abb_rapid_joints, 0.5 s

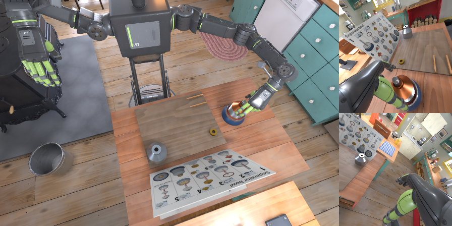R joints 8 121 30 111 -66 79 -146, 369 -324 383, 0 0 -100, 100 0 0, 96, tips 15 -12 123, 21 106 124, 4 106 125, -13 107 122, -28 104 102. L joints 82 63 -73 58 119 -84 -47, 513 427 130, -19 -19 -96, -70 71 0, 96, tips 15 12 123, 24 -105 125, 6 -105 126, -10 -41 64, -21 -39 58. Torso joints 400. Base. Camera 825 -18 827, -43 10 -90, 19 98 1
T_ROB_R: MoveAbsJ [7.7,120.5,30.4,111.1,-65.9,78.6,-145.8], vmax, fine, tool0;
T_ROB_R: g_MoveTo 96.0;
T_ROB_R: Set_thumb [14.9,-12.0,123.1];
T_ROB_R: Set_index [21.1,105.6,124.2];
T_ROB_R: Set_middle [3.9,106.3,125.3];
T_ROB_R: Set_ring [-12.5,106.7,121.6];
T_ROB_R: Set_little [-28.1,104.3,102.2];
T_ROB_L: MoveAbsJ [82.4,63.4,-72.8,57.7,119.2,-83.7,-46.8], vmax, fine, tool0;
T_ROB_L: g_MoveTo 96.0;
T_ROB_L: Set_thumb [15.3,12.0,123.1];
T_ROB_L: Set_index [23.6,-104.8,124.6];
T_ROB_L: Set_middle [6.2,-105.0,125.5];
T_ROB_L: Set_ring [-10.1,-41.3,64.4];
T_ROB_L: Set_little [-21.2,-39.2,58.3];
Set_torso [399.7];
Set_base [0.0,0.0,0.0];

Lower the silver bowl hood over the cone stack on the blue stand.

T_ROB_L: MoveAbsJ [87.3,61.3,-71.4,61.0,116.0,-85.2,-38.9], vmax, fine, tool0;
T_ROB_L: g_MoveTo 67.3;
T_ROB_L: Set_thumb [15.4,-6.3,124.1];
T_ROB_L: Set_index [23.6,-88.7,125.8];
T_ROB_L: Set_middle [6.5,-88.6,125.1];
T_ROB_L: Set_ring [-9.6,-40.6,65.3];
T_ROB_L: Set_little [-21.2,-38.8,59.7];
Set_base [-0.1,0.1,0.0];
